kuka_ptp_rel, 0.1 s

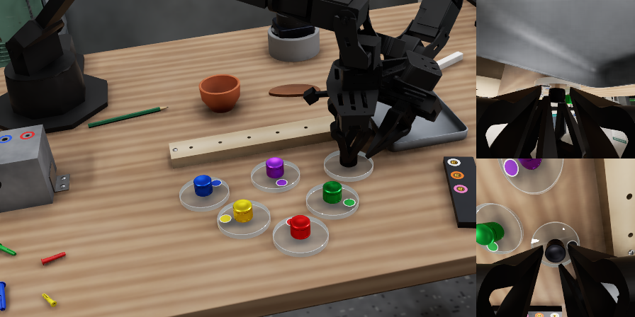R joints 53 49 49 0 82 -23, 399 -23 752, 0 0 -100, -97 24 0, 32. L joints 56 29 108 -1 -12 1, 381 0 742, 46 -68 -58, 83 56 0, 36. Camera 1090 -263 1258, -81 10 -57, 18 98 -9

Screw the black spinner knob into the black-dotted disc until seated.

R: PTP_REL {A1 0.00, A2 0.00, A3 0.00, A4 0.00, A5 -0.02, A6 2.46}
R: GRIP(28.8)
L: GRIP(36.4)
